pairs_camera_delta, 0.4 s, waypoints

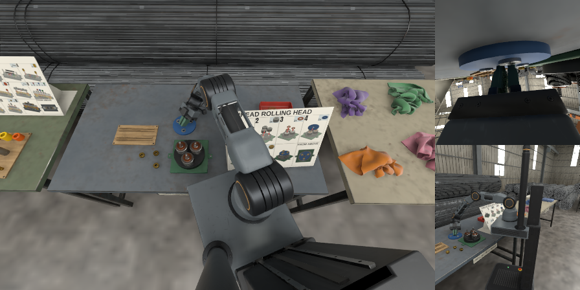R -185 -117 932, -51 76 40, 69 64 -34, 6. Base. Head -20 63. Camera 800, 0 -46 -89

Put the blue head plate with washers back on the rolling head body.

position x=+0 y=-5 z=-9 rotation rx=+0.1 ry=-0.2 rz=+0.0 grip=+34 | base forward=+0 left=+0 turn_left=+0.0 | head pan=+0.1 tilt=-0.2
